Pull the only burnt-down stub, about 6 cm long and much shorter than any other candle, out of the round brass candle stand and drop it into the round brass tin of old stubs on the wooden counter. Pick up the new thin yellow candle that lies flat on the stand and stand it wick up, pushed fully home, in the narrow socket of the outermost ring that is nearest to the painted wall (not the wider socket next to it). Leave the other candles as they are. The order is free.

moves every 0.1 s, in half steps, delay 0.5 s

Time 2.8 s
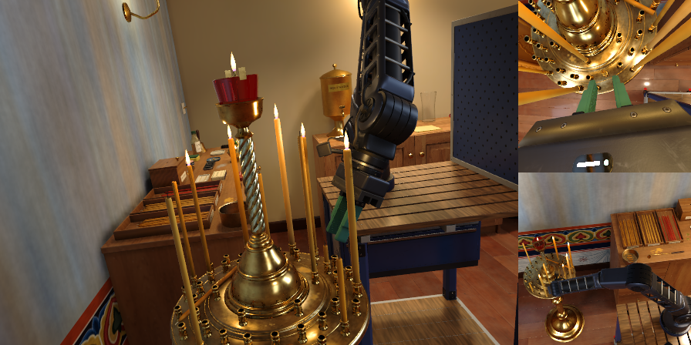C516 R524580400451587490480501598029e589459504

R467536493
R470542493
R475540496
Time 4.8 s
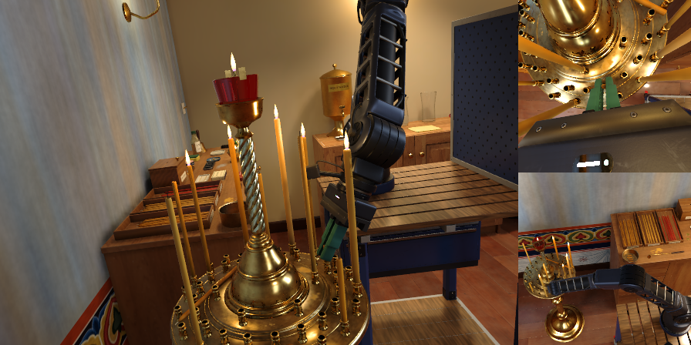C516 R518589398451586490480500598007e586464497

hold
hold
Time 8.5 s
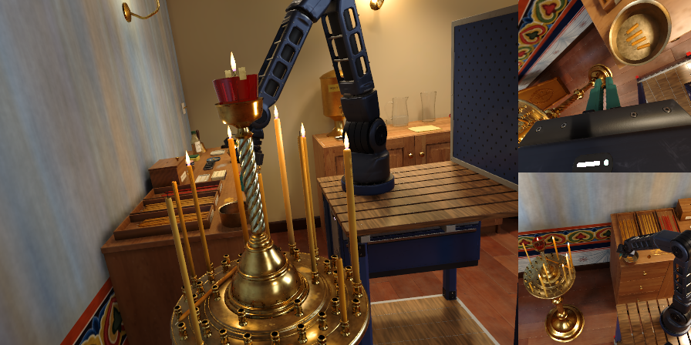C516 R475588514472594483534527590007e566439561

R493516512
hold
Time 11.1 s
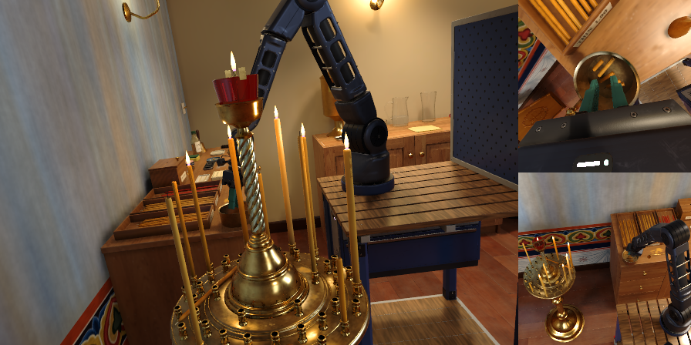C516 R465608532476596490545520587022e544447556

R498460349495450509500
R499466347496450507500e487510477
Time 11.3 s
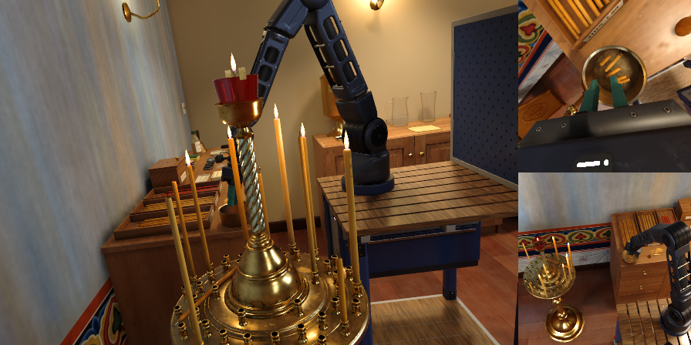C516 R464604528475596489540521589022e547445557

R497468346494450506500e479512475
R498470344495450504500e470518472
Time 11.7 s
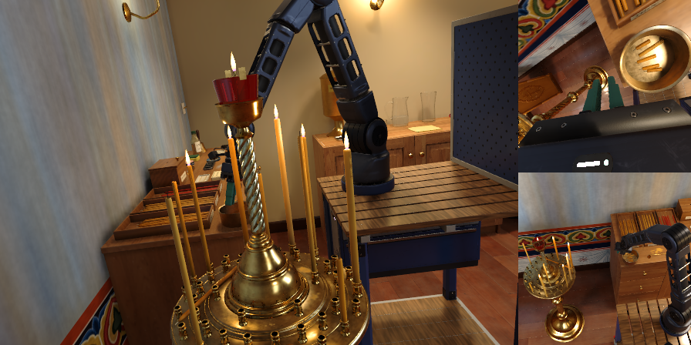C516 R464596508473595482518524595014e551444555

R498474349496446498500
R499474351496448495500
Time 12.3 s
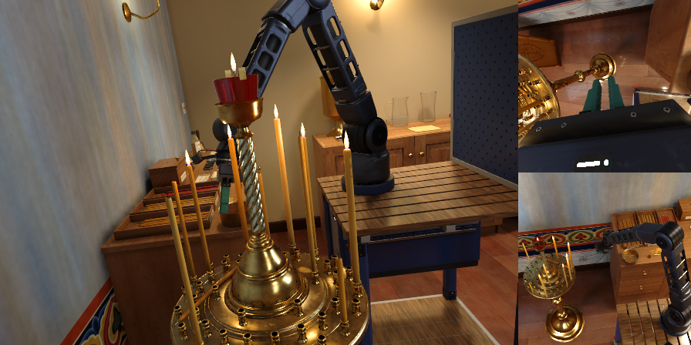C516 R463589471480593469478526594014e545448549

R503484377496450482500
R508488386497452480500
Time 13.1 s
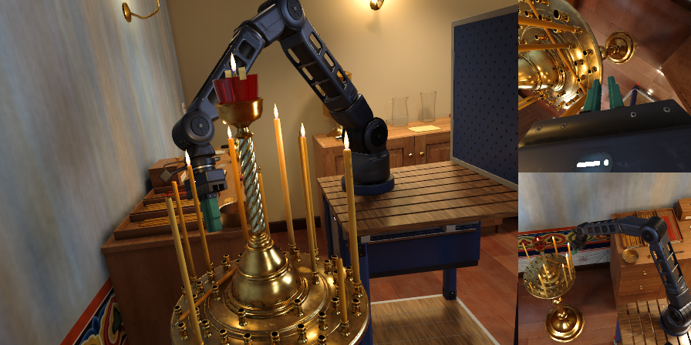C516 R464583430512593464436535568014e523463538

R547520473497488496500
R534516484
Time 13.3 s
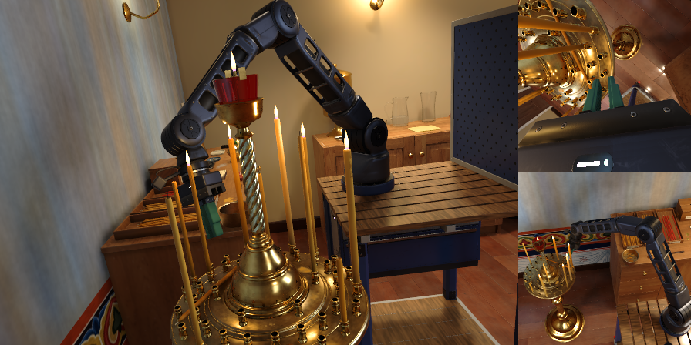C516 R465583423521592466430539560014e517469534

hold
hold
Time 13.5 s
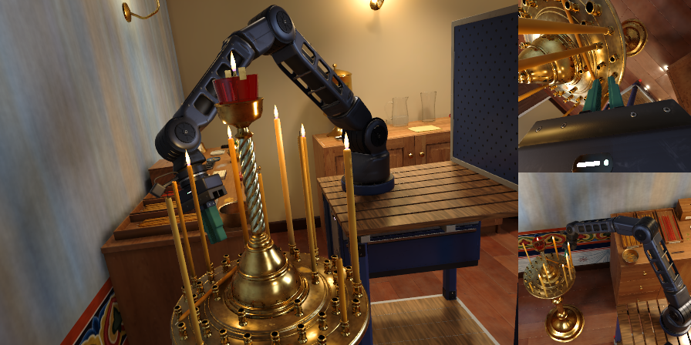C516 R468584418528590468427542554014e514473531

hold
hold
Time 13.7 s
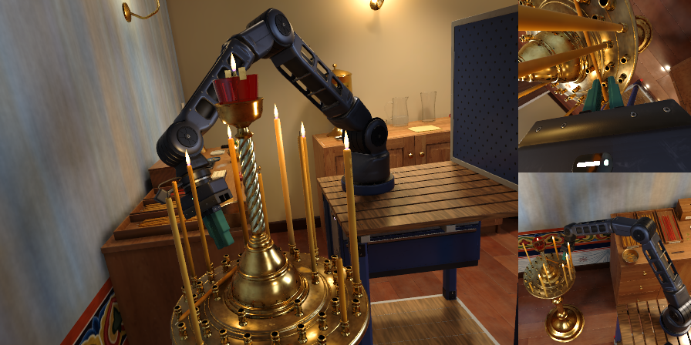C516 R472585415531590468425543550014e512475529

R505512496
R510524490
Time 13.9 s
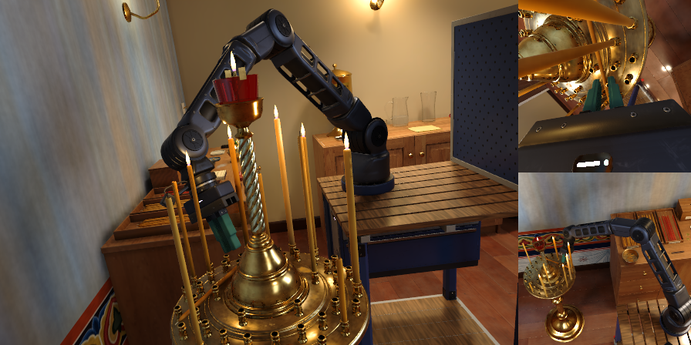C516 R475587413532589469424544548014e512476528

R514534487
R514534487
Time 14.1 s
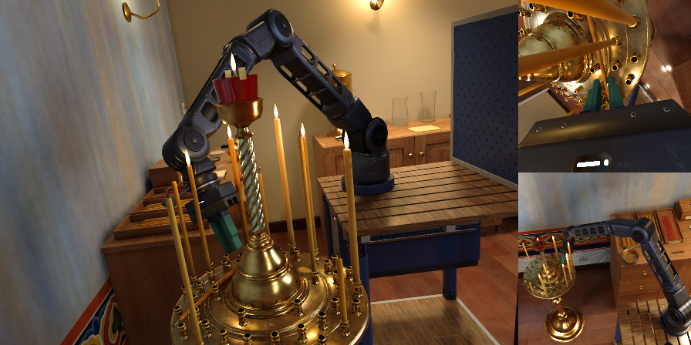C516 R475587413532589469424544548014e512476527

R511532488
R510526490
R507518492500498500500
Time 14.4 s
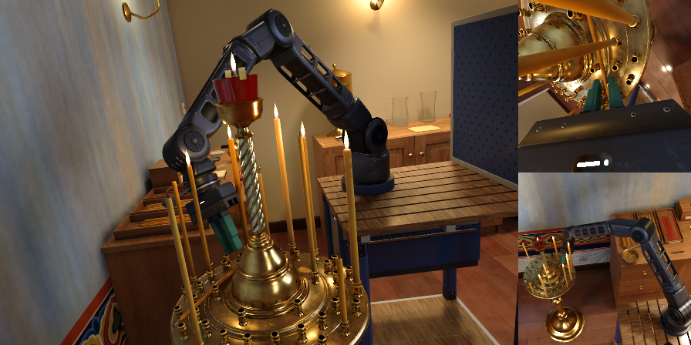C516 R475588413532589469424544548014e512476527

hold
hold
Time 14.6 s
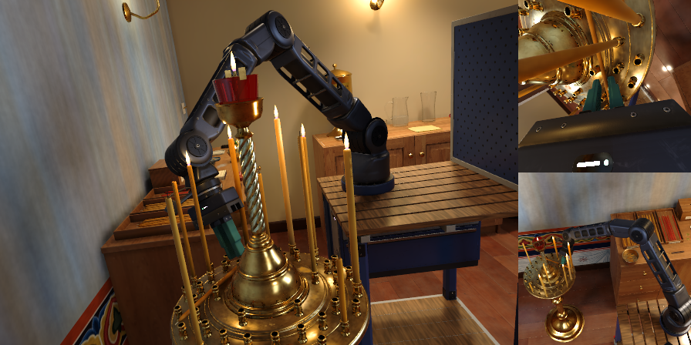C516 R477590412532589469424544548014e511477526

R502500501500500500486
hold
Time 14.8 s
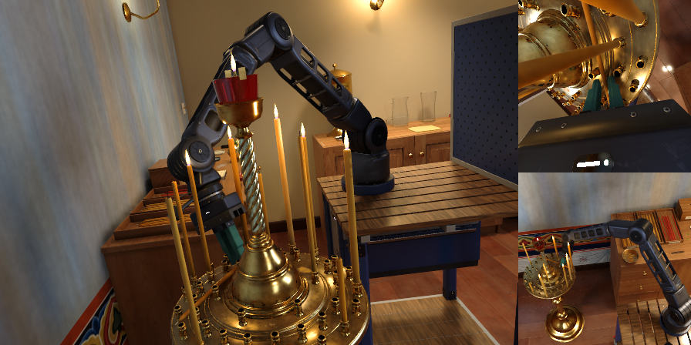C516 R477593411532589469424544548014e511478525

hold
R500500500
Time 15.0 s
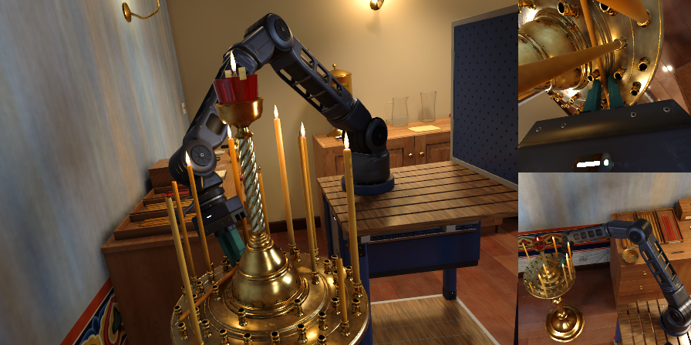C516 R478594410532589469424544548014e511479524

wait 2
R500498500
R500486500
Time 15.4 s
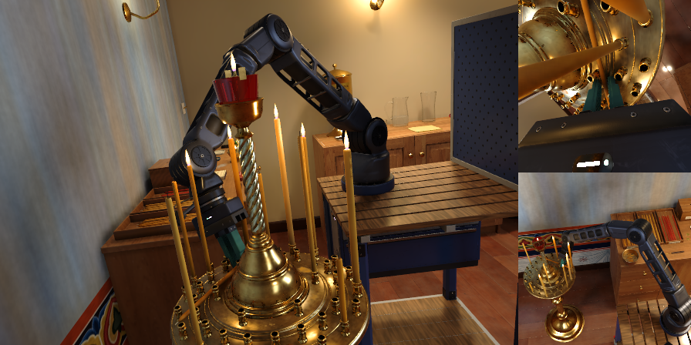C516 R478595410532589469424544547014e510479524

R500474500
R501464498
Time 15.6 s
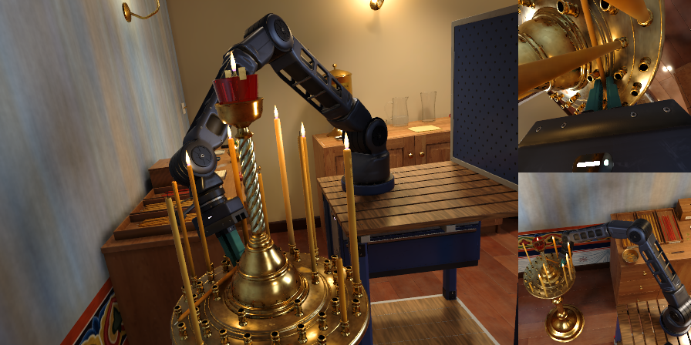C516 R478595410532589469424544547008e510479524

R501462498
R500472500
hold
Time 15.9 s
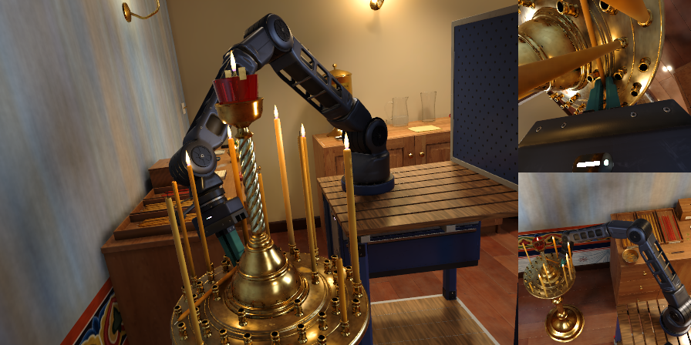C516 R478595410532589469424544548007e510479524

hold
R500496500
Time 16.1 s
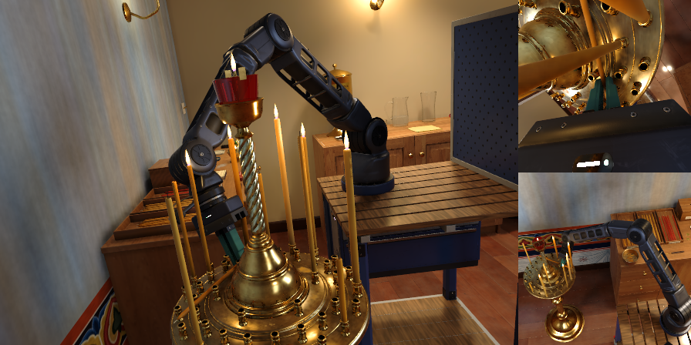C516 R478593410532589469424544548007e511479524

R500498500
hold
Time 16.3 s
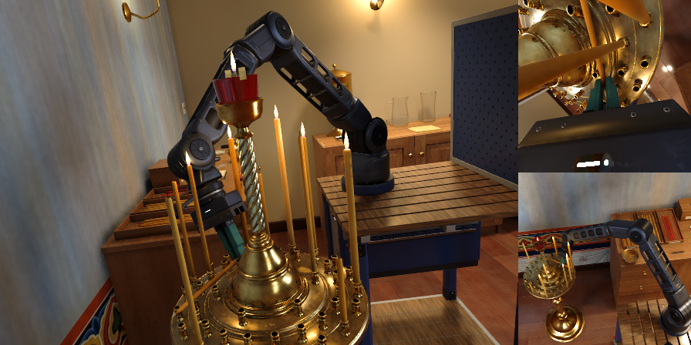C516 R478590410532589469424544547007e512478525

R500498500
R498484499494506494500
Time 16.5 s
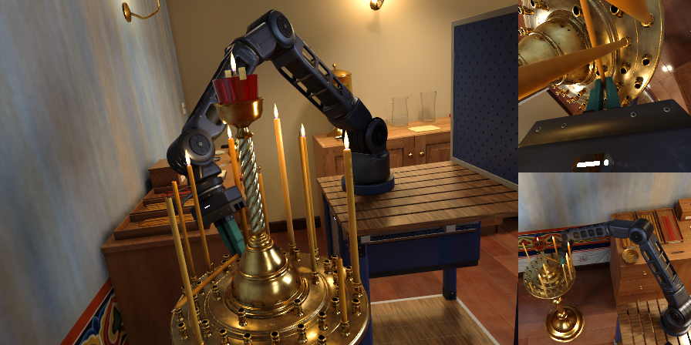C516 R478588410532589469424544548007e512477525

R497468496488510489500
R493454496482516483500
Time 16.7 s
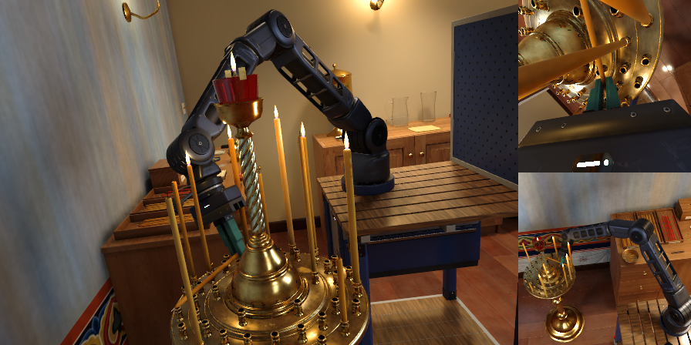C516 R478588410532589469424544547007e512477525

R490446493477518479500
R490440493474516477500
R491436491473514478500
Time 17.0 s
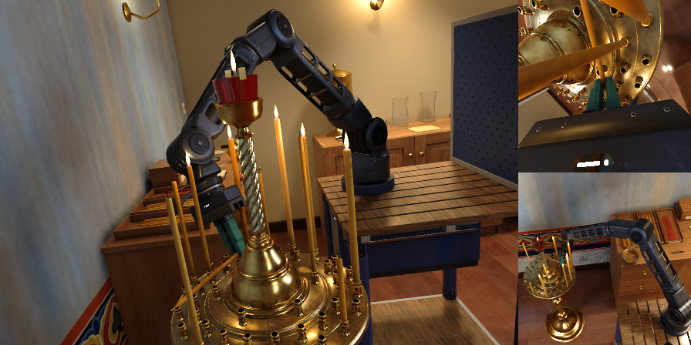C516 R478588410532589469424544547007e512477525

R492424489469510481500
R492408485467504485500
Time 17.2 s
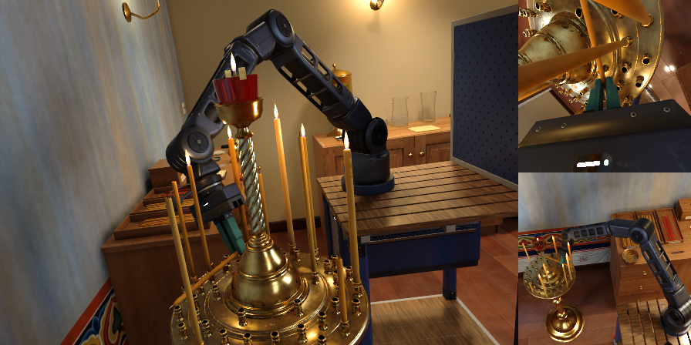C516 R478586410533588466426547548007e512476527

R493386480464498492500
R495368477462492500500e498482549
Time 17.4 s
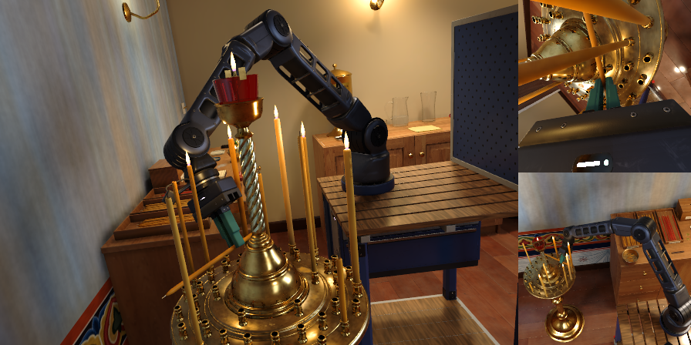C516 R477581409537583458432555549007e509476533

R503358474460488506500
R509356471461484513500
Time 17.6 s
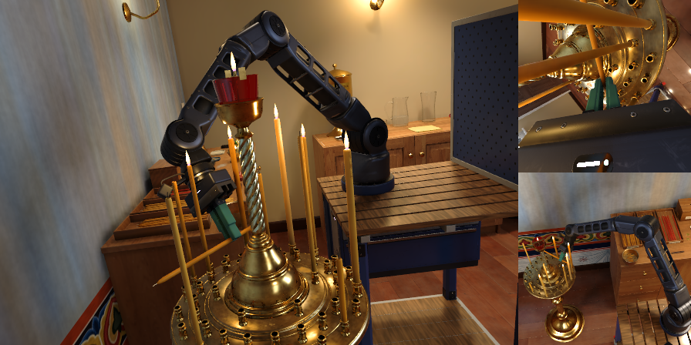C516 R476576409540577451437562547007e507475537

R512366466464482517500
R514380462466482520500
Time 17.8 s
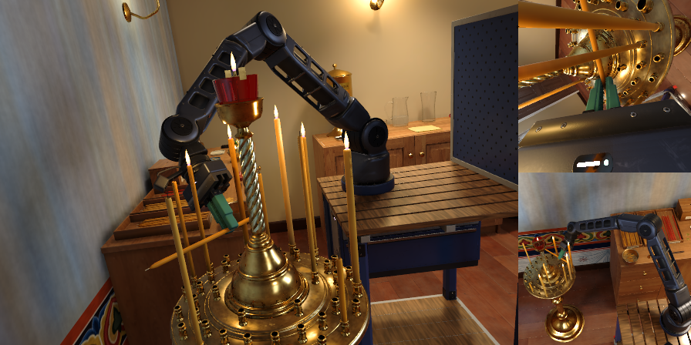C516 R476571408541573445440567543007e506475539

R508402461469482520500
R499420461472482519500
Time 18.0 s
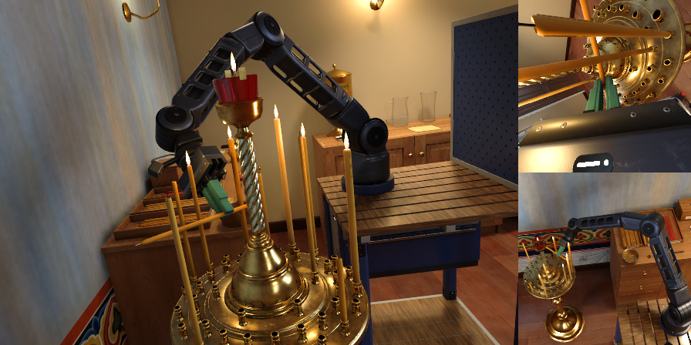C516 R475562406543567439440571536007e506474543

R487438457474482518500
R477452454474484518500
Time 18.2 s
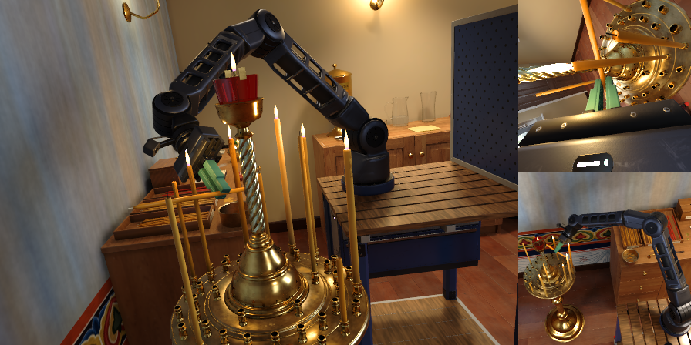C516 R476551404544561434437573526007e506472546

R468466451474484518500
R459482450473482517500
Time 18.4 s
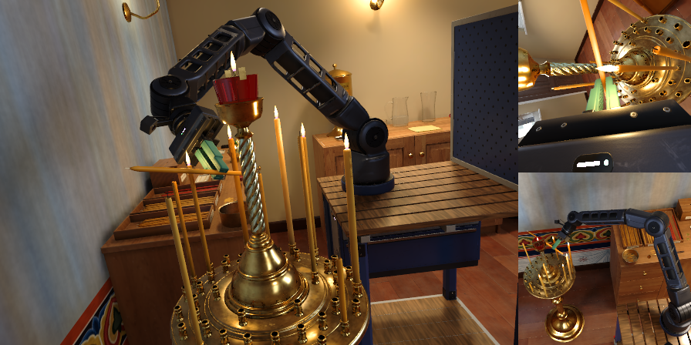C516 R477540401544557431432571516007e507471548

R448496449471480516500
R438512446470480518500
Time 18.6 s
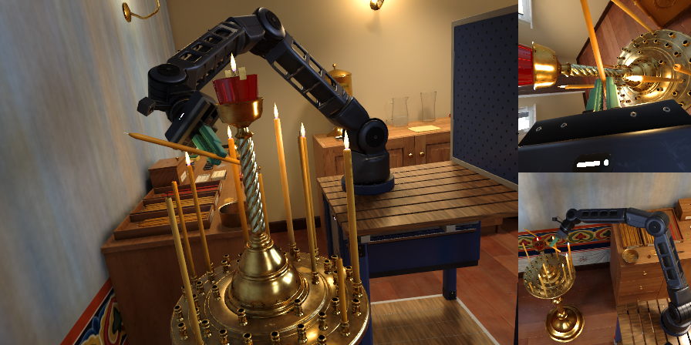C516 R477534398544554428427569507007e507471548

R429528446466478520500
R428542445463478521500
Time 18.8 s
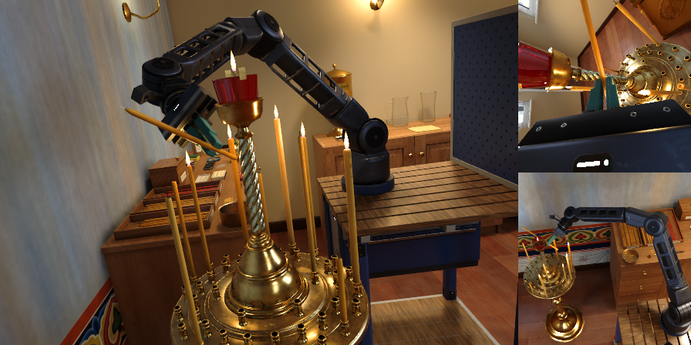C516 R476529394545551427424565498007e505474547

R428556447462478520500
R435566453462478520500
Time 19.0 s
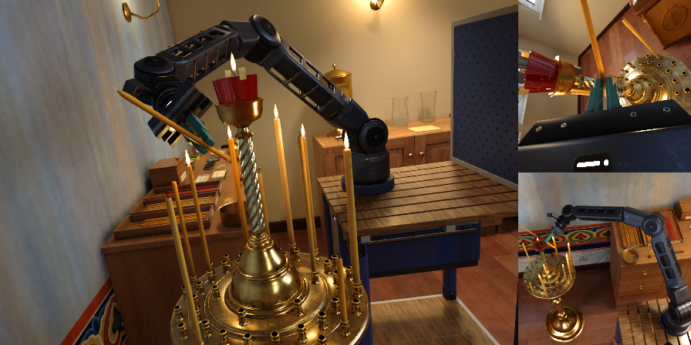C516 R473527391546548426421561491007e502477544

R447574460464478519500
R454582468464480519500
